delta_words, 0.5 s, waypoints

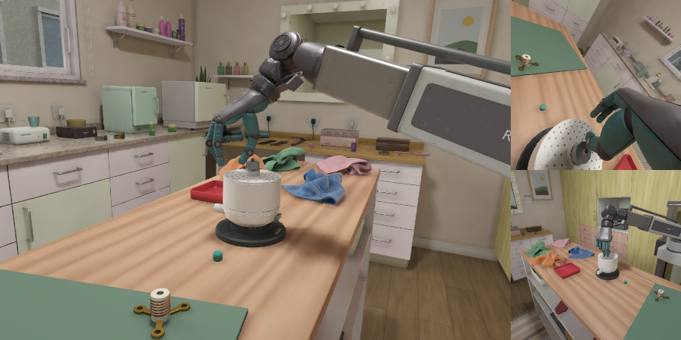R -40 127 671, 0 100 1, -98 0 -19, 27, tips 15 31 120, 24 73 123, 6 73 123, -8 31 78, -18 32 70. Base. Camera 284, 1 22 98, 100 -3 0

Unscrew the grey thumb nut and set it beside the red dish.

R right 25 near 9 tipaway 0 open 10t500489503i501500500m500500500r500500499l501499500 B500500500
